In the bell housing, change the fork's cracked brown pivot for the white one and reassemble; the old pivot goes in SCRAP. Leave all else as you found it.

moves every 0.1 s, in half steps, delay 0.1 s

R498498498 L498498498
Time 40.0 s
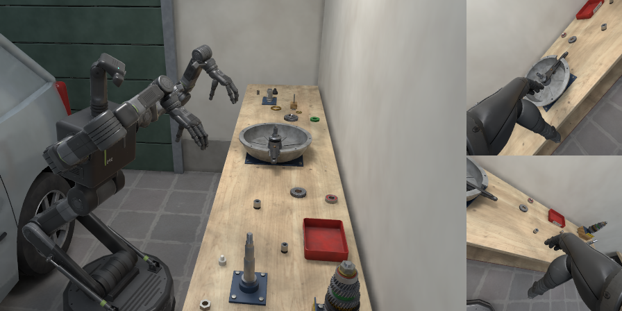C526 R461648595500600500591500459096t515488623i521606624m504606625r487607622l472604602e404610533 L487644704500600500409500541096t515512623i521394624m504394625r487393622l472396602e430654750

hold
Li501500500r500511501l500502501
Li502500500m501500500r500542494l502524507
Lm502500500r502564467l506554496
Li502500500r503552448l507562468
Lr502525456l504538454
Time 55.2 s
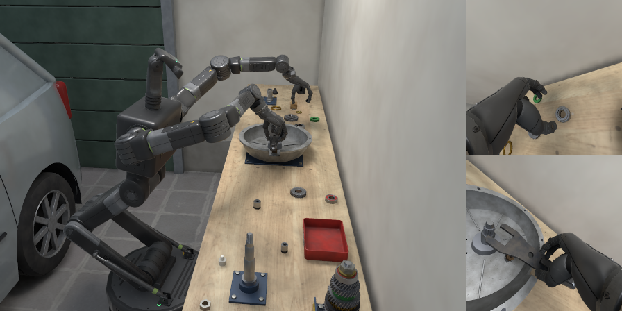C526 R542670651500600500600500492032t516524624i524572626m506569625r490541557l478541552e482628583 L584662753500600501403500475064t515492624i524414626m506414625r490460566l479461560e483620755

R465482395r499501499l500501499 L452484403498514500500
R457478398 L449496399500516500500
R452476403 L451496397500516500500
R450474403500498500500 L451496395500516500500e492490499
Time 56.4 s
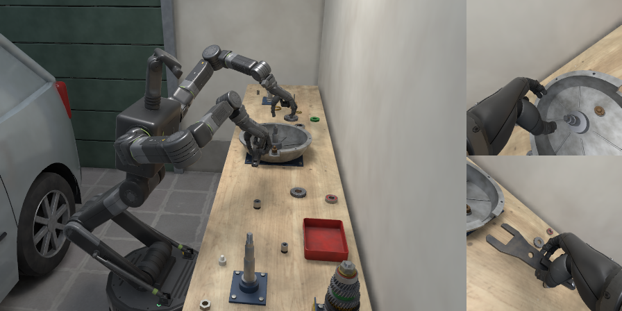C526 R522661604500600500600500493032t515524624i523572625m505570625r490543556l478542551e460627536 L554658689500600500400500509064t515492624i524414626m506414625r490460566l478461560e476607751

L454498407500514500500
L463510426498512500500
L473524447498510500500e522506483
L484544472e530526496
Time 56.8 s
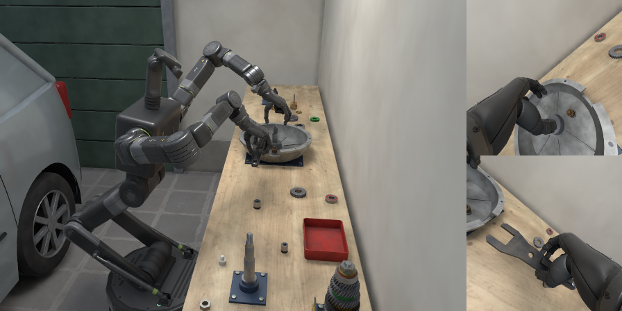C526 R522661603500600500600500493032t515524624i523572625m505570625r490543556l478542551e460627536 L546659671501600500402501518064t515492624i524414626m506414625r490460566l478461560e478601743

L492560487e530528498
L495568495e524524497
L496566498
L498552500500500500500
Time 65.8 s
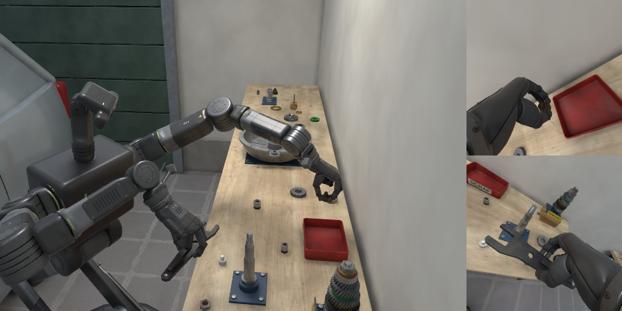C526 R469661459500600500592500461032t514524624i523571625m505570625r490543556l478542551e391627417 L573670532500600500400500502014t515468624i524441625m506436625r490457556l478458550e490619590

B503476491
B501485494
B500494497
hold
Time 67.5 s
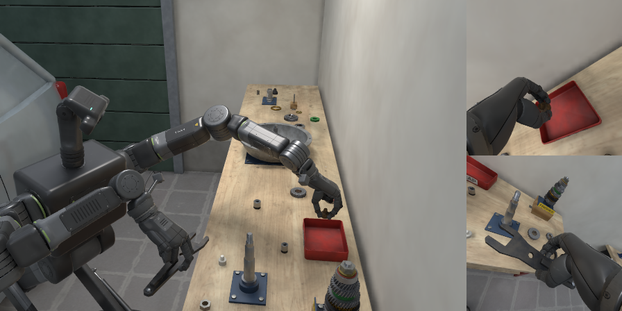C526 R463661449500600500591500459032t514524624i523571625m505570625r490543556l478542551e382627407 L571677520500600500400500505014t515468624i524441625m506436625r490457556l478458550e488622575

L502536500
L498524500
hold
hold
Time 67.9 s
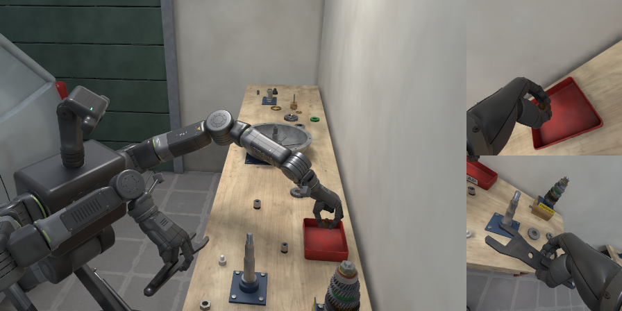C526 R463661449500600500591500459032t514524624i523571625m505570625r490543556l478542551e382627407 L572686520500600500400500505014t515468624i524441625m506436625r490457556l478458550e489625574

hold
hold
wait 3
L498510496
L497526494
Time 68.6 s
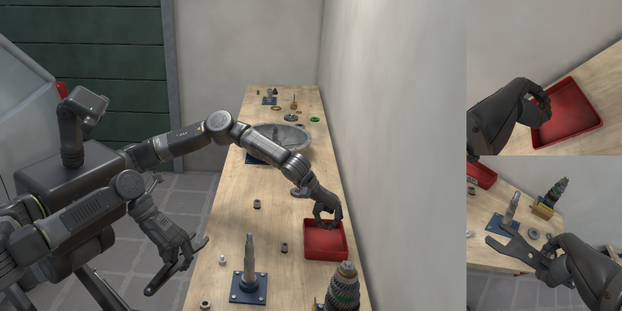C526 R463661449500600500591500459032t514524624i523571625m505570625r490543556l478542551e382627407 L572686520500600500400500505014t515468624i524441625m506436625r490457556l478458550e489625575

L495542495
L495548495
L496542497
L498528498500500500500
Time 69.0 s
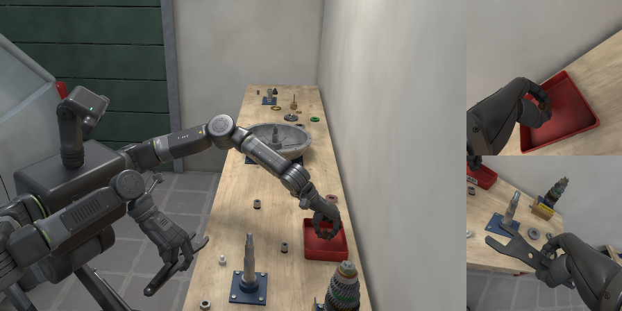C526 R463661449500600500591500459032t514524624i523571625m505570625r490543556l478542551e382627407 L572696518500600500400500505014t515468624i524441625m506436625r490457556l478458550e490629573

L496518500
L496514500
L496506500
hold
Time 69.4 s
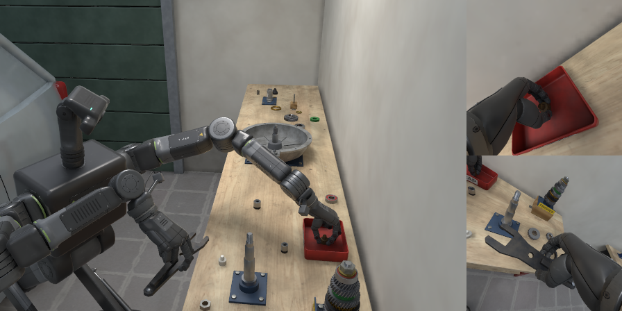C526 R463661449500600500591500459032t514524624i523571625m505570625r490543556l478542551e382627407 L572700518500600500400500505014t515468624i524441625m506436625r490457556l478458550e491631573

Lt502475490m499516493
Lt502472487i498510496m499517491
R500494500 Lt502477491i498508497m499514494
R504488498 L498498500t500493498i499503499m500505498
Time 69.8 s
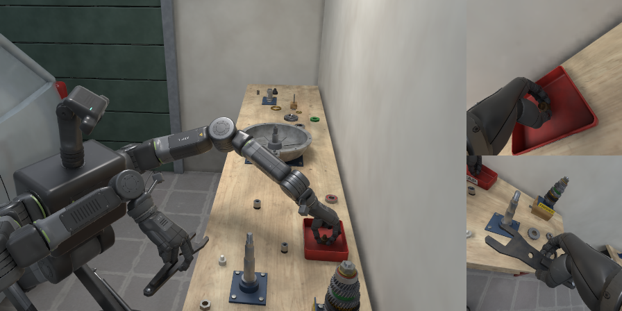C526 R463661449500600500591500459032t514524624i523571625m505570625r490543556l478542551e382627407 L572700518500600500400500505014t515467623i524441625m505436625r490457556l478458550e491631572

R512480497 Lt500501500i500499500m501500500
R523466493 L498496500t500502500i500499500m501499500
R533454490 Lt500502500i500498500m501498500
R545442487 Lt500502500i500497500m500497500
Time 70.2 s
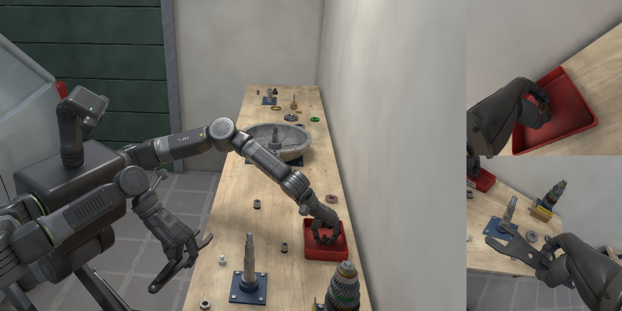C526 R467657448500600500591500459032t514524624i523571625m505570625r490543556l478542551e383626408 L572700518500600500400500505018t515470624i523440625m506435625r490457556l478458550e491631572

R551436486500498500500 L496494500t500505500i500492500m500494500r500501501l500501501
R547440486 L496484500t500512500i500487500m500487500r500501502l500501503
R539448487 L496468502i500488500m500490500r500502506l501502506
R525460491 L496446500m500496500r500501504l500500504
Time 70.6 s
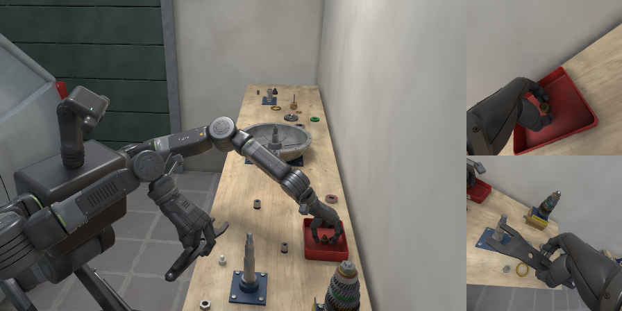C526 R478646445499600500591501460032t514524624i523571625m505570625r490543556l478542551e390621414 L572698518500600500400500505036t515478624i523430625m506426625r490458557l478459552e491630573

R515472494 L492426499r500503504l500501502
R506484497 L477412493500504500500r500502503l500500502
L458408489500508500500r500501503
L436418484502514500500r500500502l500500503
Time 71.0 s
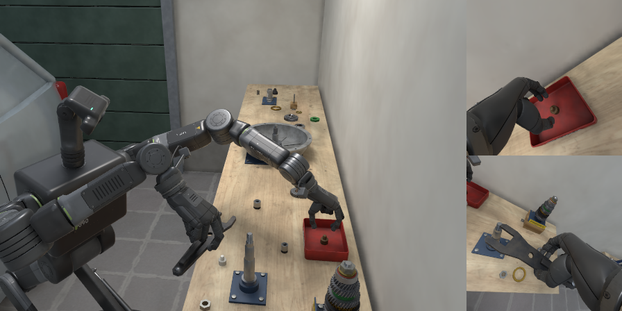C526 R482641444500600500591500460032t514524624i523571625m505570625r490543556l478542551e393619417 L568681517500600500400500508044t515483624i524425625m506424625r490461563l478460557e488622576

L417428480502520500500r500500502
L409440477500524500500r500500502l501500502
L406444473500524500500r500499501
L404448473500522502500r500499501
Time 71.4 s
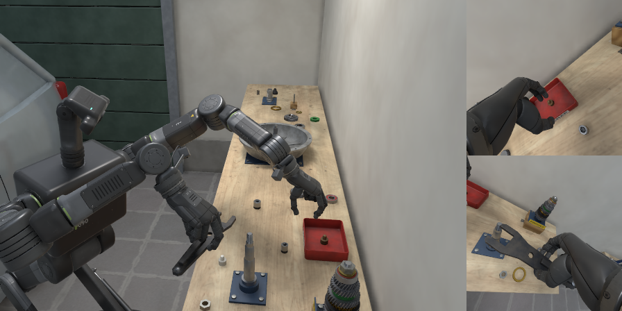C526 R481641444500600500591500460032t514524624i523571625m505570625r490543556l478542551e393619417 L552669513501600500402501521044t515483624i524425625m506424625r490461565l478460559e483614583

L402448472500522502500l500501500
L402446474500524502500
L404446473500524502500
L406448473500524502500
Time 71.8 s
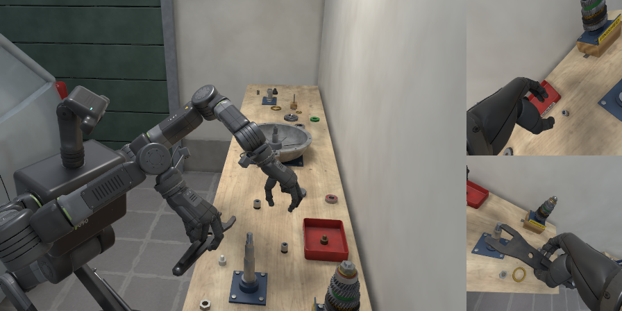C526 R481641444500600500591500460032t514524624i523571625m505570625r490543556l478542551e393619417 L532658508501600500407500538044t515483624i524425625m506424625r490460566l479461559e478608590

L404450473500524500500e483484512
L404452473500526500500
L402456474500526502500
L400468472500524502500
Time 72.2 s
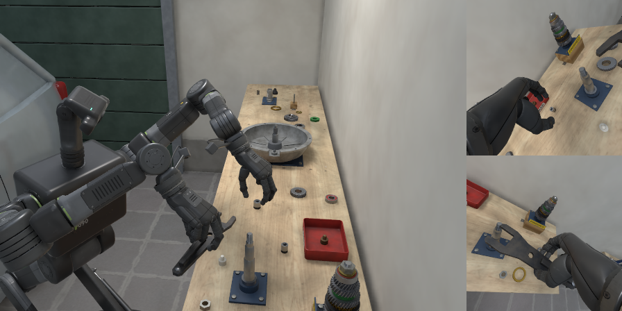C526 R481641444500600500591500460032t514524624i523571625m505570625r490543556l478542551e393619417 L512648502501600500416500554044t515483624i524425625m506424625r490460566l478461559e474604593

L402484474500520500500
L414510476500518500500
L435540482500516502500
L460566489e516516496
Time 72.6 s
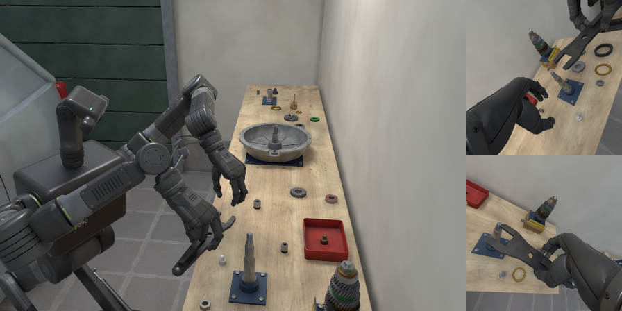C526 R481641444500600500591500460032t514524624i523571625m505570625r490543556l478542551e393619417 L493647497501600500425500566044t515483624i524425625m506424625r490460566l478461559e470600593

L481580496
L492586499
L496584500
L496588500
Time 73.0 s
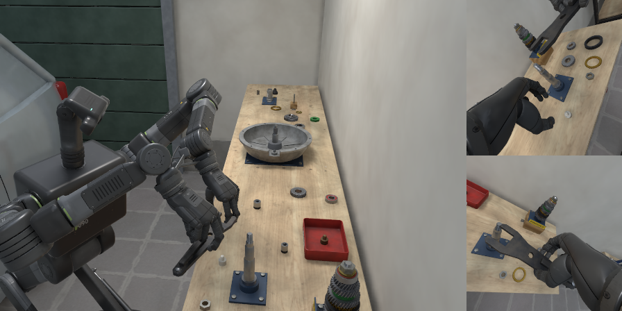C526 R482641444500600500591500460032t514524624i523571625m505570625r490543556l478542551e393619417 L490665496500600501426499567044t515483624i524425625m506424625r490460566l478461559e473603592

L496586500e526526485
L498582500e528530484
L498572502e526530485
L496554500e525534491
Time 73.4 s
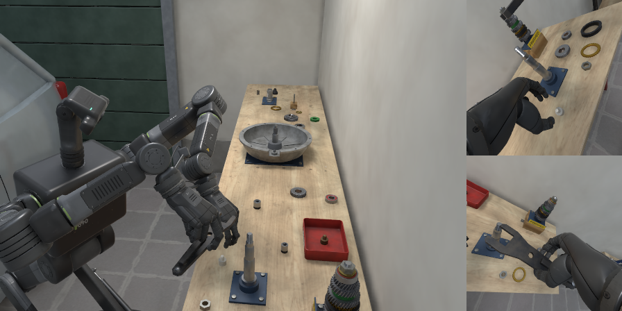C526 R481641444500600500591500460032t514524624i523571625m505570625r490543556l478542551e393619417 L490683496499600500426499567044t515483624i524425625m506424625r490460566l478461559e478608588

L498534500e524538497
L498516500
hold
hold
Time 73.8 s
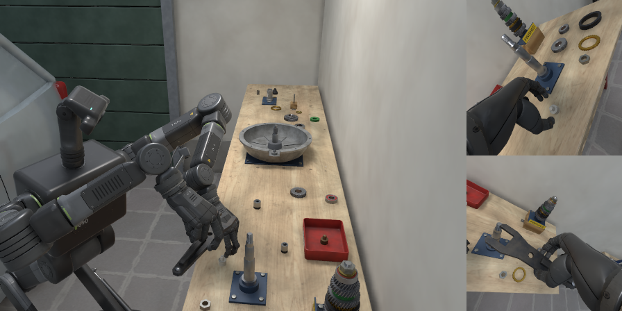C526 R482641444500600500591500460032t514524624i523571625m505570625r490543556l478542551e393619417 L490690496500600500426499567044t515483624i524425625m506424625r490460566l478461559e482615587

hold
hold
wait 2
L498510500500502498500
L500524498
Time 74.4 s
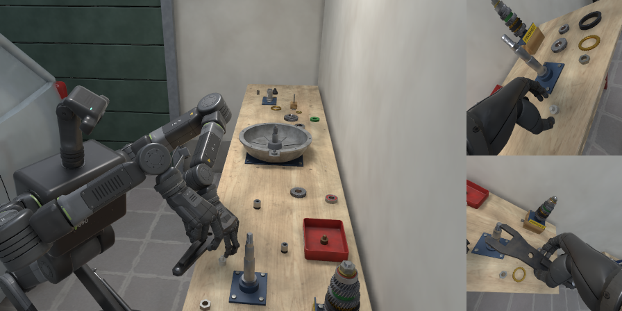C526 R481641444500600500591500460032t514524624i523571625m505570625r490543556l478542551e393619417 L490690496500600500426500567044t515483624i524425625m506424625r490460566l478461559e482614587

L500534498
L500536498
L498534500
L496526500
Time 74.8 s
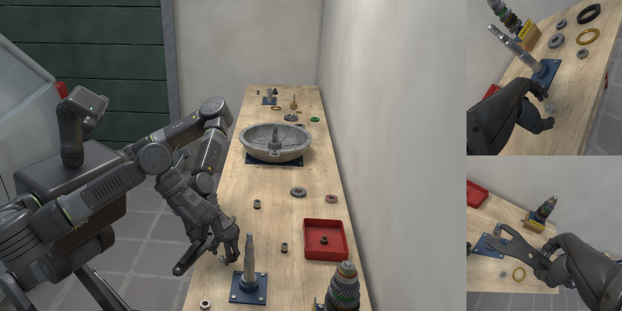C526 R481641444500600500591500460032t514524624i523571625m505570625r490543556l478542551e393619417 L490698496500600500427500568044t515483624i524425625m506424625r490460566l478461559e484617585

L498514500498500500500
hold
hold
hold
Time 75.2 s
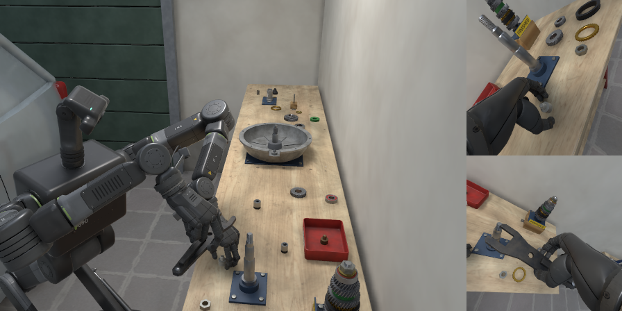C526 R481641444500600500591500460032t514524624i523571625m505570625r490543556l478542551e393619417 L490701496500600500427500568044t515483624i524425625m506424625r490460566l478461559e486619584

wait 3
Lt500495500i500504500m500505500
hold
Li500504500m500505500
Lt500497500i500504500m500505500
Lt500497500i500504500m500505500
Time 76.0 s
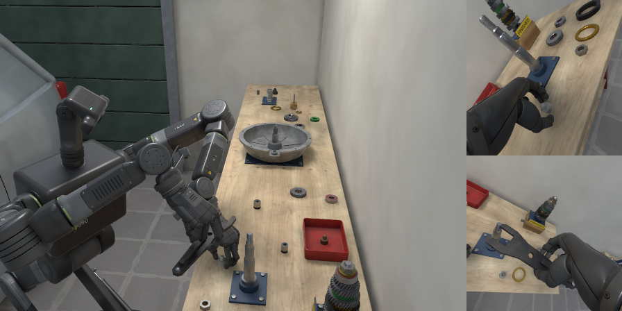C526 R481641444500600500591500460032t514524624i523571625m505570625r490543556l478542551e393619417 L490701496500600500427500568035t515479624i523429625m506429625r490460566l478461559e486619584

Li500504500m500505500
Lt500497500i500504500m500505500
Lt500497500i500504500m500505500
Lt500497500i500504500m500505500
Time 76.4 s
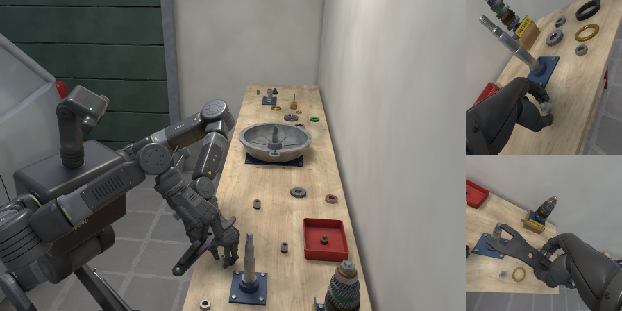C526 R481641444500600500591500460032t514524624i523571625m505570625r490543556l478542551e393619417 L490701496500600500427500568027t515476624i523433625m506435625r490460566l478461559e486619584

Lt500497500i500504500m500505500
Lt500497500i500504500m500505500
Lt500501500i500504500m500500499
Li500504500m500499499
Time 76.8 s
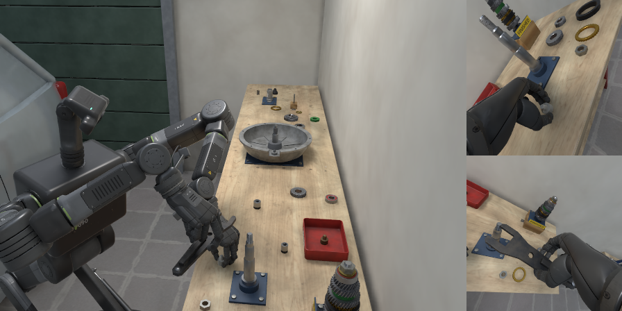C526 R481641444500600500591500460032t514524624i523571625m505570625r490543556l478542551e393619417 L490701496500600500427500568020t515474624i524438625m506440626r490460566l478461559e486619584

Li500504500
Lt500499500i500501500
Lt501491499i500502499m500503499r500500499
Lt501486497i499503498m500506498r500500497l501500497
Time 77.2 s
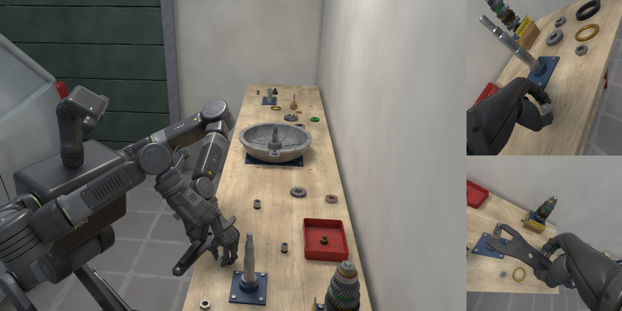C526 R481641444500600500591500460032t514524624i523571625m505570625r490543556l478542551e393619417 L490701496500600500427500568021t515476624i524442625m506439625r490460566l478461559e486619584

Lt501490498m500504499
L496492500t501490497i499505498m500505498r500500497
L496482500t501489497i499507498m500506498r500500497l501499497
L498468500t501488497
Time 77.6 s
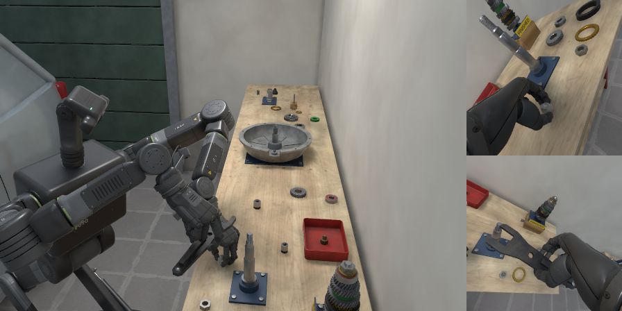C526 R481641444500600500591500460032t514524624i523571625m505570625r490543556l478542551e393619417 L490700496500600500427500568017t515472624i524441625m506440625r490460563l479461557e485619584

L498460500r500500497
L500444502r500500497l500500498
L502428504m499506497l500500498e482478520
L510416515502494500500
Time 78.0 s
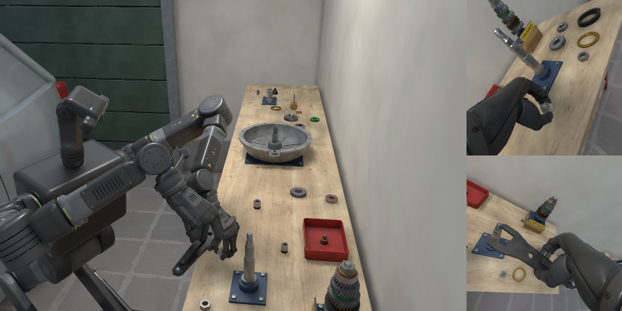C526 R481641444500600500591500460032t514524624i523571625m505570625r490543556l478542551e393619417 L490692496500600499427500568017t515472624i524441625m506440625r490460560l479460554e483615587

L520410530502486500500r500499498l500499499
L531410543500480500500
L537416552500478500500
L537426552500478500500r499499499l500499499
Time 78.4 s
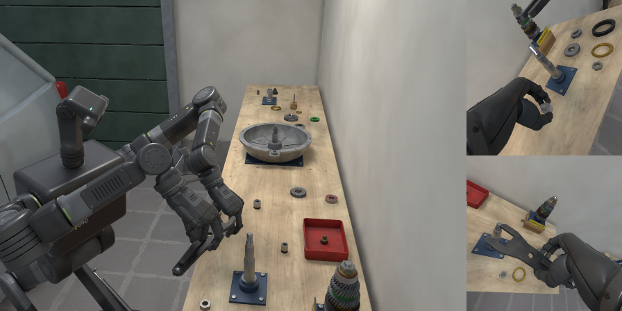C526 R481641444500600500591500460032t514524624i523571625m505570625r490543556l478542551e393619417 L495674502500600500421500561017t515472624i524441625m506440625r491459557l479460552e477610595

L534436544502480500500t501487497
L526452533502484500500t501485496i498508497m500507497r499498499e490500519
L517466524502490500500t501488497i499506498m500505498
L508480513500494500500
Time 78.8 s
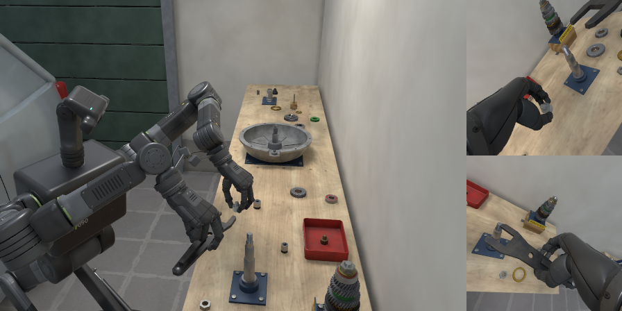C526 R481641444500600500591500460032t514524624i523571625m505570625r490543556l478542551e393619417 L503661511500600500413500549017t515472624i524441625m506440625r490458556l478459551e473609602

L500488504i499506498
hold
L496498500502500498500
hold
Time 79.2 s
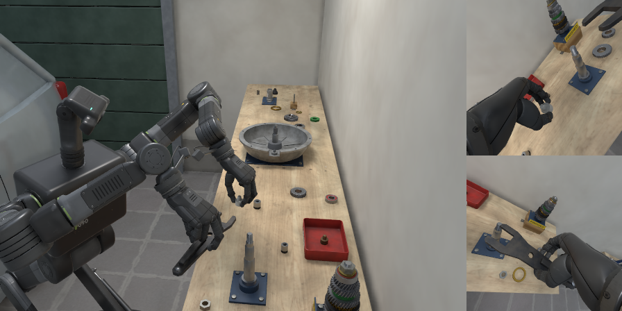C526 R481641444500600500591500460032t514524624i523571625m505570625r490543556l478542551e393619417 L504659513500600500412500547017t515472624i524441625m506440625r490457556l478458551e473609604

hold
B500502501
B500507503
B499514506
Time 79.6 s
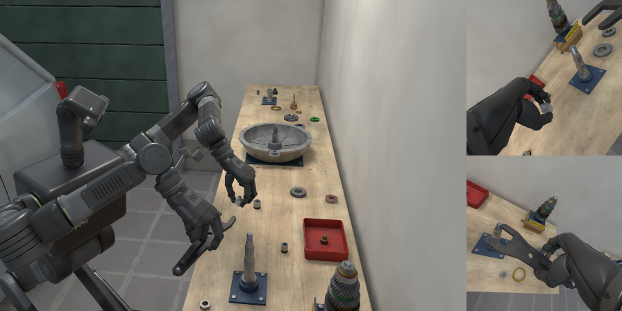C526 R482641444500600500592500460032t514524624i523571625m505570625r490543556l478542551e393619417 L504659513500600501412500547017t515472624i524441625m506440625r490457556l478458551e473609604

B499522509
L501498506498500500500 B498530513
L501498506 B498538516
B497544519
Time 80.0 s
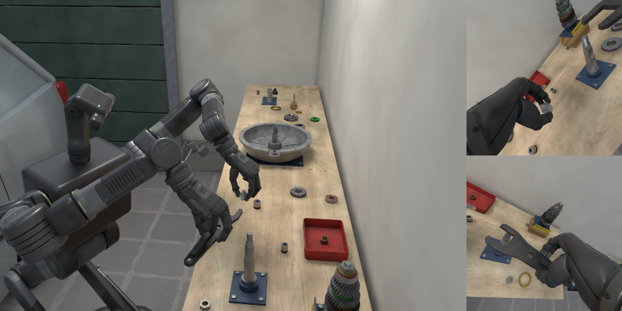C526 R488641453500600500592500462032t514524624i523571625m505570625r490543556l478542551e401619425 L508659523501600501411500545017t515472624i524441625m506440625r490457556l478458551e475609614

B497549521
B496554524
B496558525
B495561526
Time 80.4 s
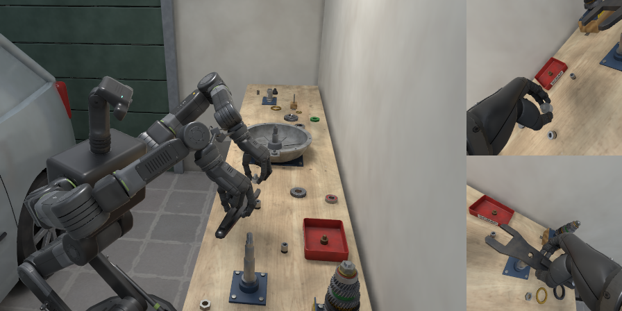C526 R503641479500600500595500468032t514524624i523571625m505570625r490543556l478542551e417619446 L519659550500600500408500539017t515472624i524441625m506440625r490457556l478458551e480609638

B495564528
B495566529
B495565529
B495564528
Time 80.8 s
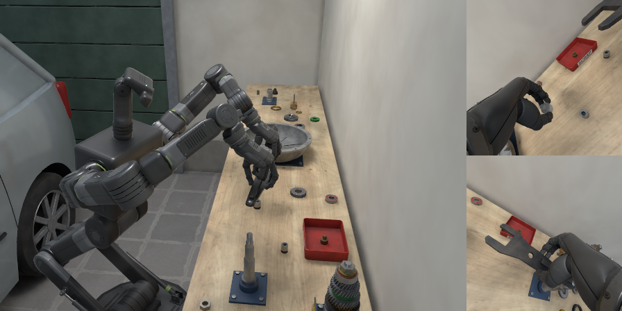C526 R520641515500600500597500476032t514524624i523571625m505570625r490543556l478542551e438619474 L530659587500600500405500531017t515472624i524441625m506440625r490457556l478458551e484609671

B496563527
B496562526
B496559525
B496555524
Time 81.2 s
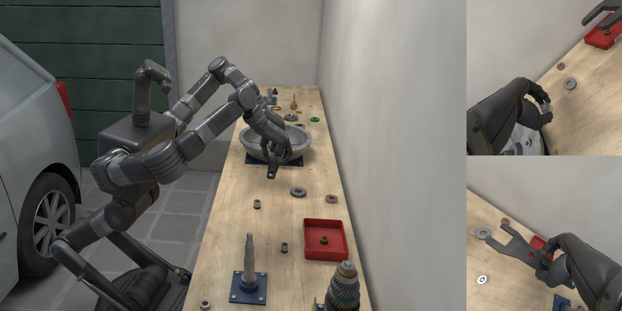C526 R534641551500600500599500484032t514524624i523571625m505570625r490543556l478542551e455619503 L539659623500600500403500523017t515472624i524441625m506440625r490457556l478458551e486609704

B497550522
B497543519
B498537516
B498531513
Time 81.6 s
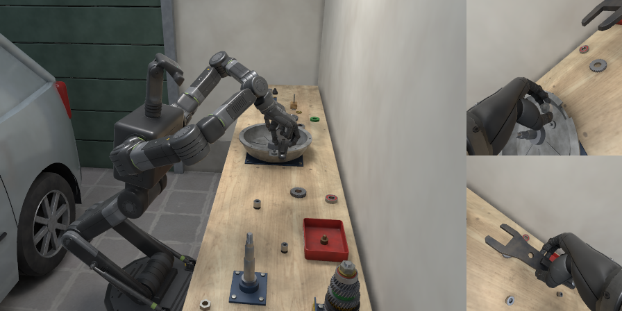C526 R544641582500600500600500490032t514524624i523571625m505570625r490543556l478542551e468619528 L543659654500600500401500517017t515472624i524441625m506440625r490457556l478458551e485609730

B499523510
B499515507
B499508504
hold
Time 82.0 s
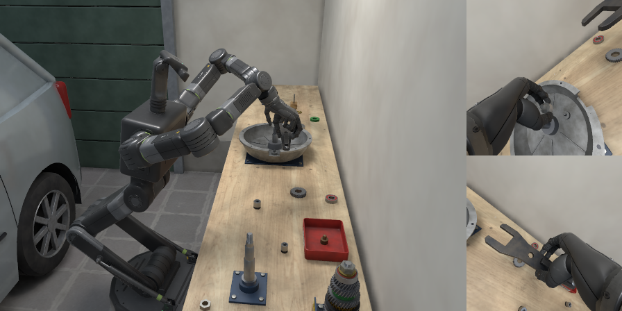C526 R547641596500600500600500494032t514524624i523571625m505570625r490543556l478542551e473619540 L545659669500600500401500514017t515472624i524441625m506440625r490457556l478458551e484609742

hold
hold
hold
hold
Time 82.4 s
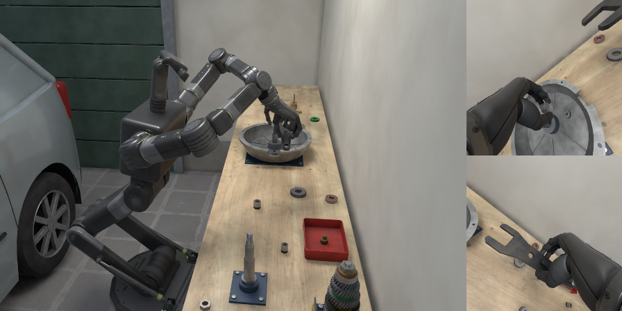C526 R547641596500600500600500494032t514524624i523571625m505570625r490543556l478542551e473619541 L544659669500600500401500514017t515472624i524441625m506440625r490457556l478458551e484609743

hold
hold
hold
L498506498
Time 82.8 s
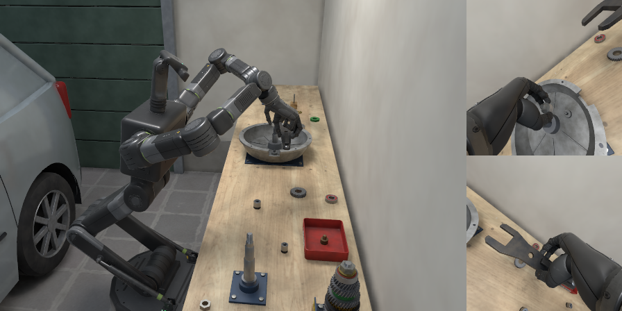C526 R547641597500600500600500494032t514524624i523571625m505570625r490543556l478542551e474619541 L544659669500600500401500513017t515472624i524441625m506440625r490457556l478458551e484609744

L498518498
L498536496
L500548496
L500560496500502500500t500488497
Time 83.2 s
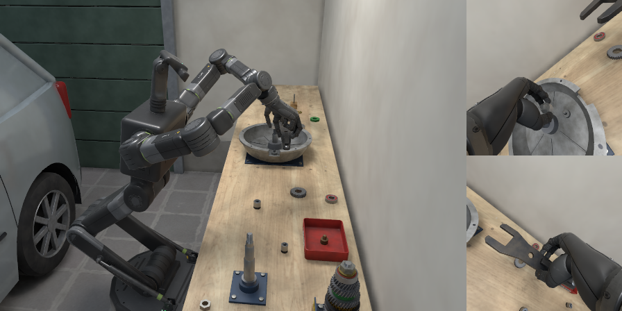C526 R547641597500600500600500494032t514524624i523571625m505570625r490543556l478542551e473619541 L545663669500600500401500513017t515472624i524441625m506440625r490457556l478458551e484610744

L498564496
L496562497
L498554498
L498540498
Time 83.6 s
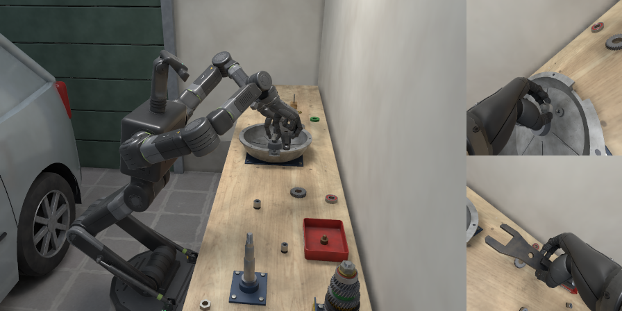C526 R547641597500600500600500494032t514524624i523571625m505570625r490543556l478542551e473619541 L545677669500600500401500514017t514472624i524441625m506440625r490457556l478458551e488613743

L498524500e510514501
L496510498e506512503
hold
hold
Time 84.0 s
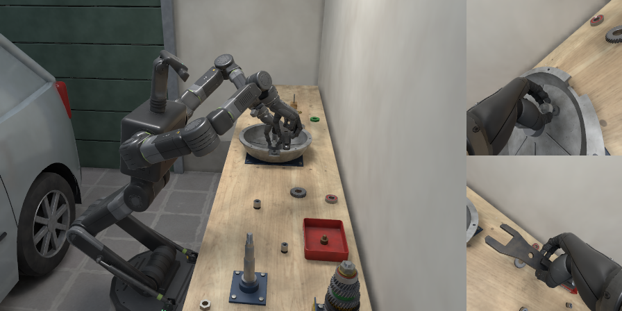C526 R547641597500600500600500494032t514524624i523571625m505570625r490543556l478542551e473619541 L545683669500600500401500514017t514472624i524441625m506440625r490457556l478458551e490616743

hold
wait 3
L502504500
L504508500
L502512500
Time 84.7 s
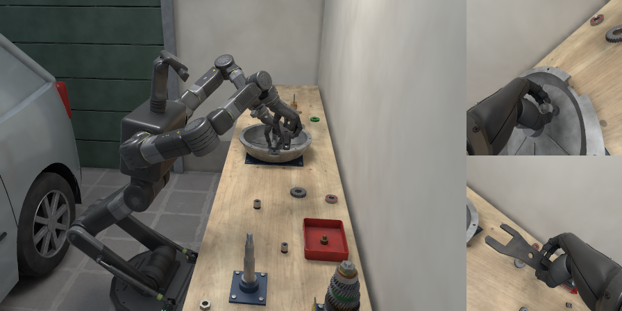C526 R547641597500600500600500494032t514524624i523571625m505570625r490543556l478542551e473619541 L545684669500600500401500514017t514472624i524441625m506440625r490457556l478458551e490617743

L502512498
L500512498
L498510500
L496510500
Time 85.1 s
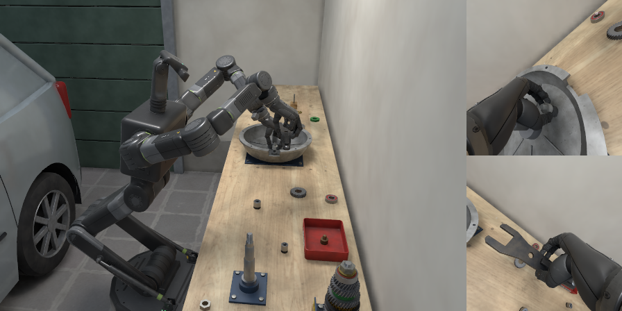C526 R547641597500600500600500494032t514524624i523571625m505570625r490543556l478542551e473619541 L546687668500600500401500514017t514472624i524441625m506440625r490457556l478458551e491617743

L498508498
hold
hold
Lt502486496i498508497m500507497
Lt502488497i498507498m500506498
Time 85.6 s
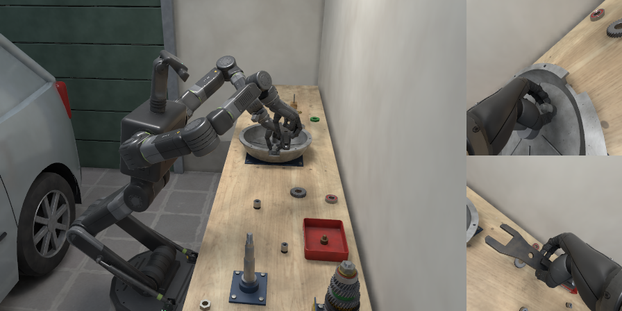C526 R547641597500600500600500494032t514524624i523571625m505570625r490543556l478542551e473619541 L546689669500600500401500514017t514472624i524441625m506440625r490457556l478458551e492618742

Lt502491498i499505498m500504498
Lt500497499i500502499m500501499
L498496498t499500500i501499500m500499500
Lt500501500i500498500m500498500
